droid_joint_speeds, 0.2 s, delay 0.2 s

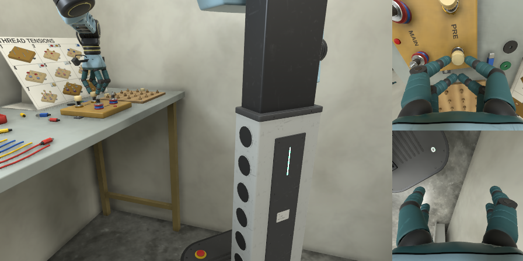R joints -12 5 -10 25 -50 -1 87, 134 -260 528, 22 -1 -98, 88 -42 20, 112, tips 19 -66 131, 19 66 131, -19 66 131, -19 -66 131. L joints 23 63 -37 90 65 -79 -127, 438 415 906, 0 0 -100, 80 61 0, 23, tips 19 20 130, 19 -20 131, -19 -7 128, -19 8 128. Torso joints 830. Base. Camera -653 503 1076, 86 -40 -31, -43 -91 -1

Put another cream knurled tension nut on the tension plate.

[0.00, 0.00, 0.00, 0.00, 0.00, 0.00, 0.00, 0.00, 0.000, 0.000, 0.000, 0.000, 0.000, 0.000, 0.000, 0.000, 0.000, 0.000, 0.000, 0.000, 0.02, -0.02, 0.14, 0.00, 0.01, -0.15, 0.97, 0.68, 0.000, -0.013, 0.001, 0.000, 0.005, 0.000, 0.000, -0.009, 0.003, 0.000, 0.007, 0.001, 0.000, 0.000, 0.000, 0.00]
